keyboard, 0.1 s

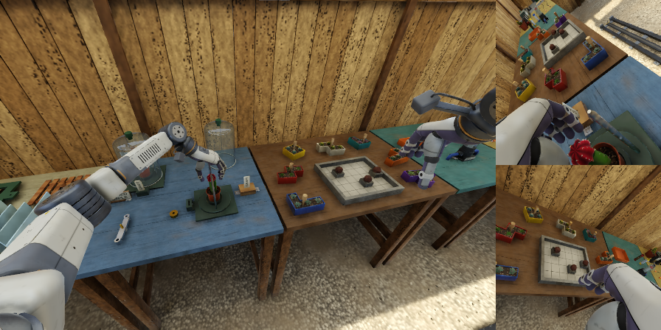R 375 280 355, 0 100 0, 29 0 96, 96, tips 15 -12 123, 21 106 124, 4 106 125, -13 107 122, -28 104 102. L -142 518 587, 0 100 -1, -97 0 -24, 54, tips 15 -12 124, 21 -81 126, 4 -81 125, -13 -82 122, -27 -84 109. Base. Camera 664, 0 61 79, 100 0 0

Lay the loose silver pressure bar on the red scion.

L> r4 x1
